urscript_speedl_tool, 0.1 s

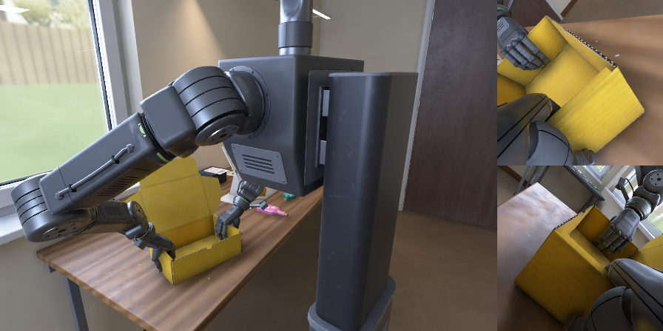R -77 531 874, -11 99 -9, -77 -14 -62, 6, tips 13 31 104, 18 49 105, 4 50 105, -10 50 102, -23 52 91. L -261 535 726, -10 99 -8, -76 -13 -63, 3, tips 13 -32 104, 16 -47 104, 5 -48 104, -10 -49 101, -23 -48 91. Base. Camera 552, 0 29 96, 100 1 0

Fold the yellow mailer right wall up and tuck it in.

speedl(in_tool([-0.001, 0.000, 0.039, 0.00, 0.00, 0.00]), a=5) # right
rq_move(255) # right
set_thumb([0.000, -0.014, 0.001]) # right
set_index([0.002, 0.011, 0.009]) # right
set_middle([-0.011, 0.012, 0.004]) # right
set_ring([0.000, 0.000, 0.000]) # right
set_little([0.000, 0.000, 0.000]) # right
speedl(in_tool([0.000, 0.000, 0.000, 0.00, 0.00, 0.00]), a=5) # left
rq_move(255) # left
set_thumb([0.000, 0.000, 0.000]) # left
set_index([0.000, 0.000, 0.000]) # left
set_middle([0.000, 0.000, 0.000]) # left
set_ring([0.000, 0.000, 0.000]) # left
set_little([0.000, 0.000, 0.000]) # left
set_base([0.000, 0.000, 0.00])
